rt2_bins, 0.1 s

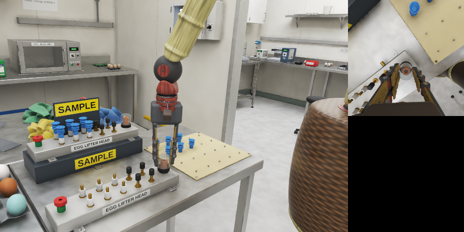R 461 340 933, -1 1 -100, -52 -86 0, 35. Base. Camera -159 793 1319, 75 -59 -31, -60 -80 5

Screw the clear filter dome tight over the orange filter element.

0 129 128 128 128 127 87 255 128 128 128
